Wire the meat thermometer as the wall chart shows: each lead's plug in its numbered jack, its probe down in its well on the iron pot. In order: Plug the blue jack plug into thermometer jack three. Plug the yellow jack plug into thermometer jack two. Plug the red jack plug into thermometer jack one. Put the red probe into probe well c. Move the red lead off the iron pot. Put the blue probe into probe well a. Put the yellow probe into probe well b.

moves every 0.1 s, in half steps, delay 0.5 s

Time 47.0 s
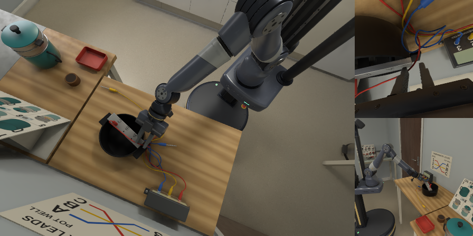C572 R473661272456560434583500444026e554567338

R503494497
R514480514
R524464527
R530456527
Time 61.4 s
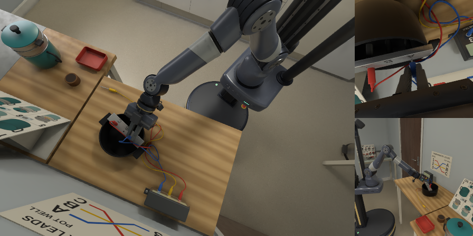C572 R464658280455560433583500444013e551568342

R502522501
R502516501
hold
R502510501
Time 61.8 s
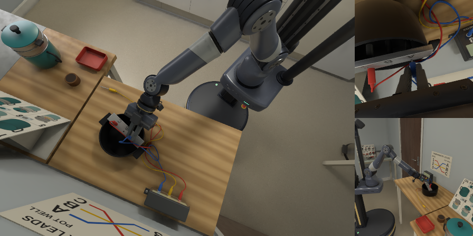C572 R464658280455559434583500444013e551568342

R502504501
R502502501
R502498501
hold
hold
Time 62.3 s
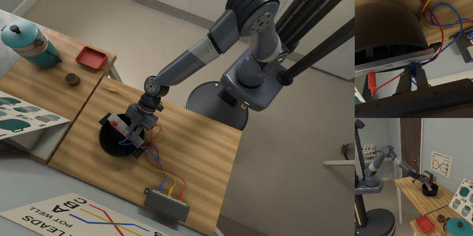C572 R464660280455559433583500444013e550569342

R502498501500500500513
hold
hold
hold
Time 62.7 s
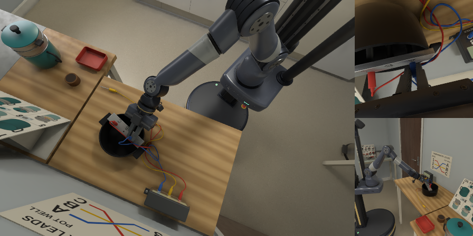C572 R464660280455560434583500444013e550569342

hold
hold
R511482522506498502500
R521466545512496507500
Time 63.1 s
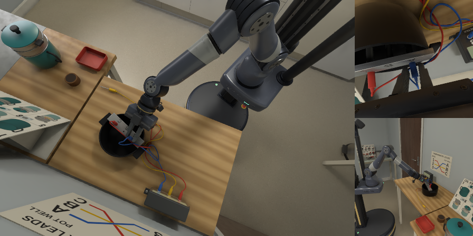C572 R464660280455560434583500444026e551569342

R525458562524488516500
R521464566536478523500
R510472568544474526500
R499482566546474525500
R490492563549474524500
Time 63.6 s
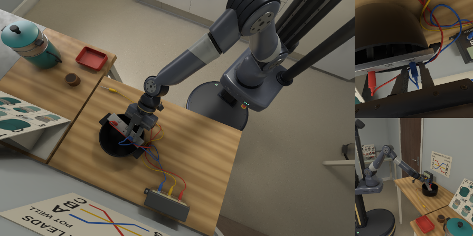C572 R466657282455561435583503445026e554565345

R485500561549474524500
R480504557549474522500
R479506554551474522500
R478510551552474521500
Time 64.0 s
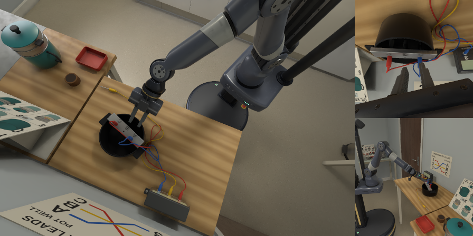C572 R469651296453570446588530463026e562558350

R476514551551472518500
R474516550552472516500
R475516548554472517500
R475518546552472514500
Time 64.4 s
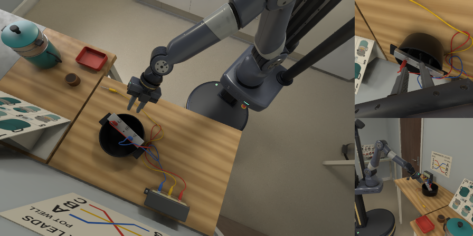C572 R466651309450579464585552496026e562558351

R475522546552472514500
R473524545553472512500
R472526545554472511500
R468530543552470510500
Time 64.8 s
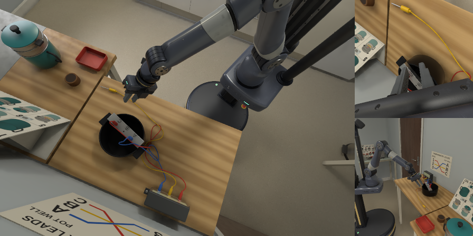C572 R461653319446582482576557530026e561559351

R469536541553470508500
R464546542553470508500
R459552538547470506500
R460552531533480502500
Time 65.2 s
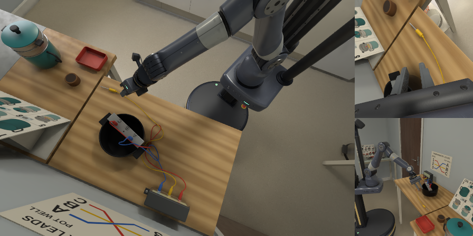C572 R454659330439579504558541570026e555563348

R466544521519490501500
R480524512
R494506504
hold
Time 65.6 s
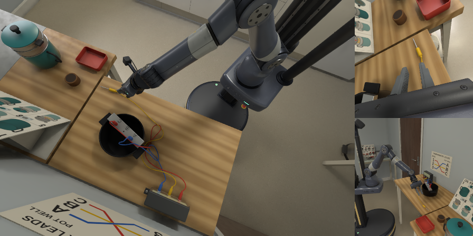C572 R448666338433572518541516590026e549569347

hold
hold
hold
R487516506
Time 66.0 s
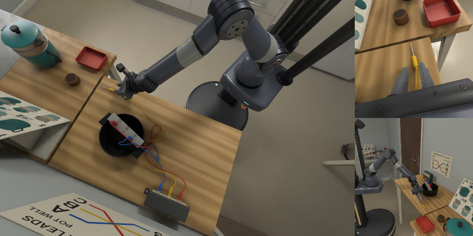C572 R440676343431568523531500595026e541577346

R472534510502502501500
R464542514
R467536513500502500500
R474528511
R484516507499500502500
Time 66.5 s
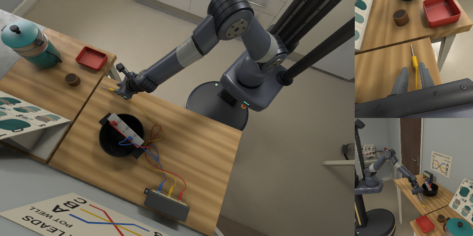C572 R440677343431568523531500595026e540579346

R492506503
hold
hold
R502500501
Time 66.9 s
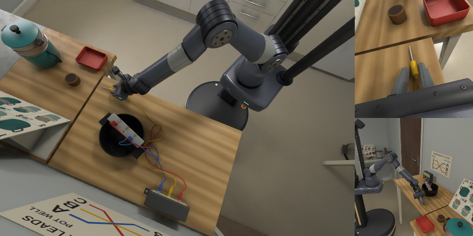C572 R432685346431568524533499595026e534587346

R502500501500500500474
hold
hold
hold
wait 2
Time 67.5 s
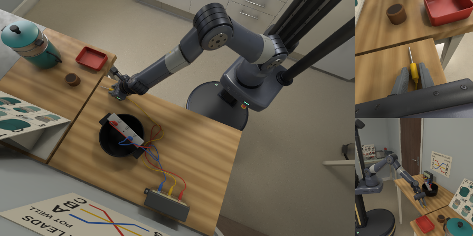C572 R431686346431568524532500595026e533589347

hold
hold
R503474508499502502500
R507446514494506504500
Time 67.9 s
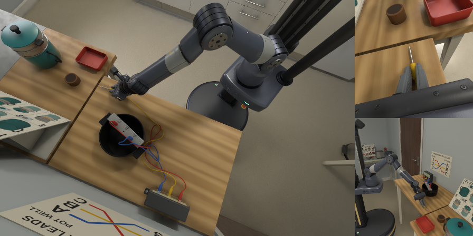C572 R431686346431568524533500595012e533589346

R522422526483520506500
R534414533471534503500
R543414532461542502500
R549420524457544500500
R550428509455542499500
R549436496453540499500
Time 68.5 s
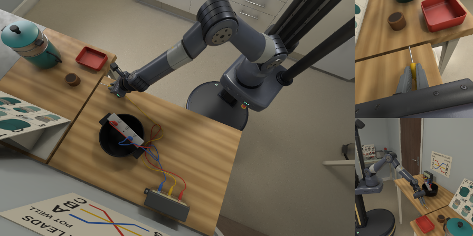C572 R433676349430567525539506592012e537581349

R547440480449538497500
R542444465448534496500
R537450450448532495500
R532454440447532492500
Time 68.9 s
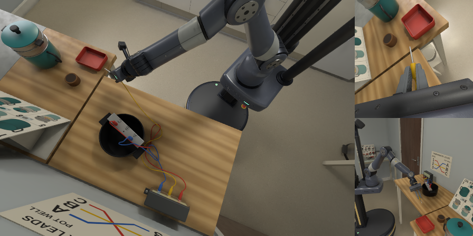C572 R443659354437574523564533569012e549567353

R527462431446528489500
R523468425444526489500
R519472419443524486500
R514476415445522482500
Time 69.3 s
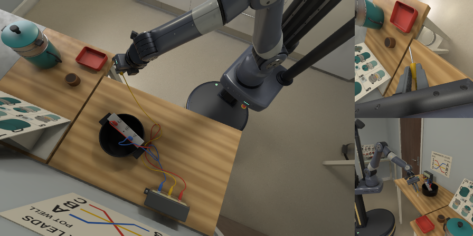C572 R452647347443582510579551533013e559559356

R510480409443520480500
R508484404444518478500
R503492396443514475500
R498500390446512474500
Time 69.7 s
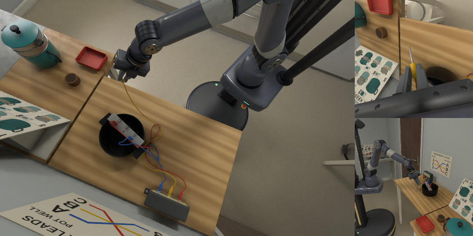C572 R457640331449585487586550495013e563557355

R494514390451508472500
R493526398460504476500
R492536432478502485500
R498538462492498493500
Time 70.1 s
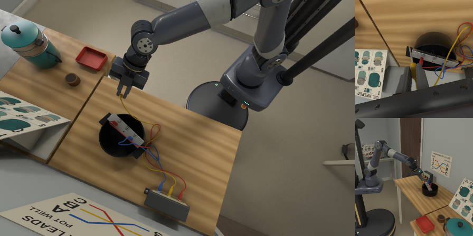C572 R458637310459581459590528466013e559559353

R500524485497498497500
hold
R502500501
hold
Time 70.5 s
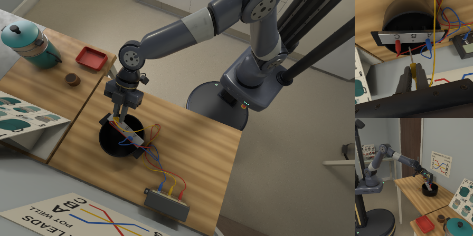C572 R456642290469573439590502457013e550567348

hold
hold
R501506503
R503512503
R503512503
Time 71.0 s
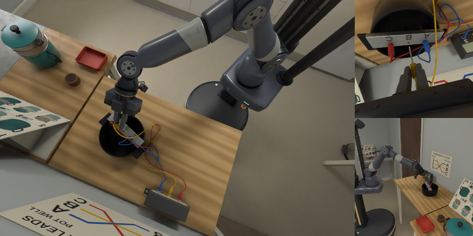C572 R456645288471573438591500458013e548570347

R501508503
R501510503
R502512501
R502508501
hold
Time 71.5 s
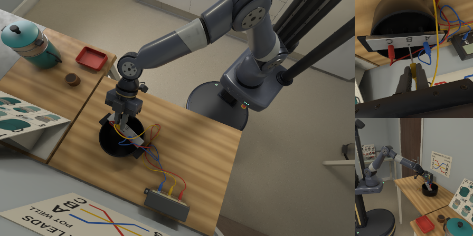C572 R457647288471572437591500458013e548570347

R501498503502500501500
hold
hold
R501512503
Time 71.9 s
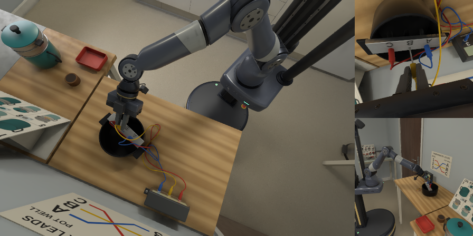C572 R456650288471572437591500458013e547571347

R501526503
R501534503
R501534503
R501542503
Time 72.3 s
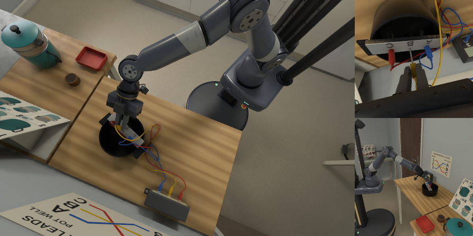C572 R456650288471573438591500458013e547571347

R501542503
R501540503
R501530503
hold
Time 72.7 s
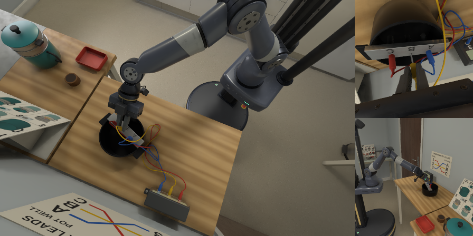C572 R456655288471572437591500458013e545573346

hold
R501508503
R501504503
R501500503
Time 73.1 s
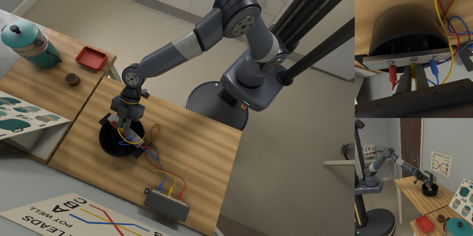C572 R456661288471572438591501458013e544575345

R501498503
hold
hold
R500498504500500500513
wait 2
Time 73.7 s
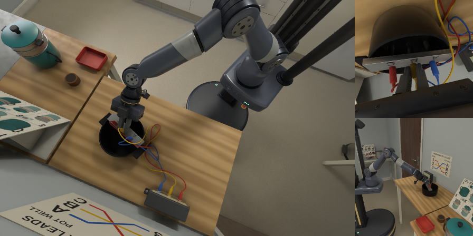C572 R456661288471572437591500458013e543575345

hold
hold
hold
hold
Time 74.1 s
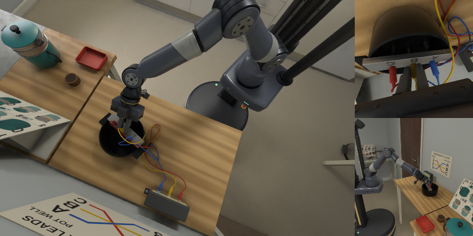C572 R456661288471572437591500458013e543575345

hold
R504498500
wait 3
R506486511
R510470523
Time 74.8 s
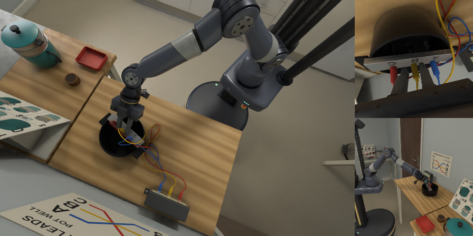C572 R456661288471573438591500458026e543575346

R516454536
R522442543
R522436543
R520434542
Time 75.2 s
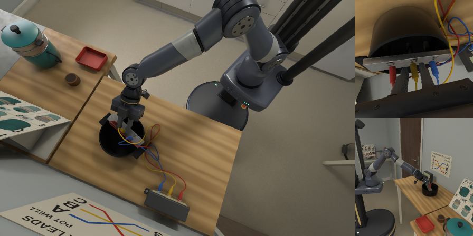C572 R457660288471573438591500458026e544574346

R521432540
R518432537
R513446527
R508464518
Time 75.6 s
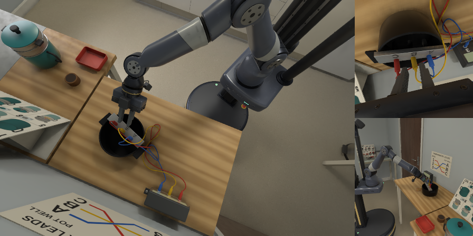C572 R460650296471572438591500458026e551566351

R504480510
hold
hold
hold
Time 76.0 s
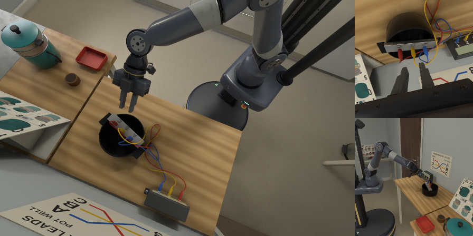C572 R464636304471572438591500458026e558559356

hold
R502498501
hold
hold
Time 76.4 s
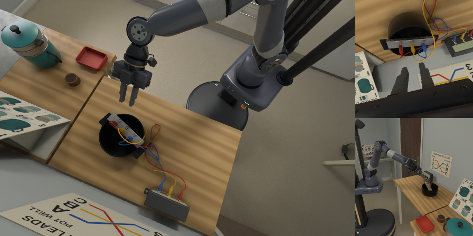C572 R465632306471573438591500458026e559559357

hold
hold
hold
hold
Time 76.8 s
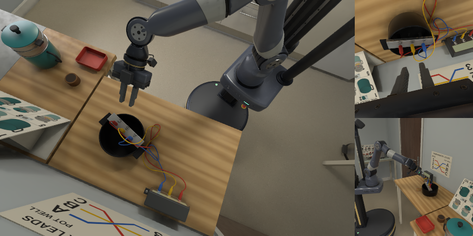C572 R465632306471573438591500458026e559559357

hold
hold
hold
hold
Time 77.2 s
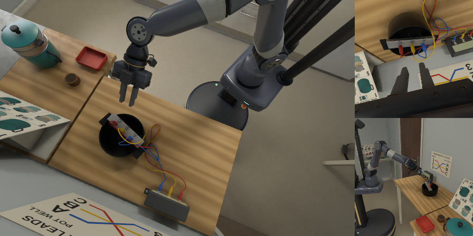C572 R465632306471573438591500458026e559559357

done
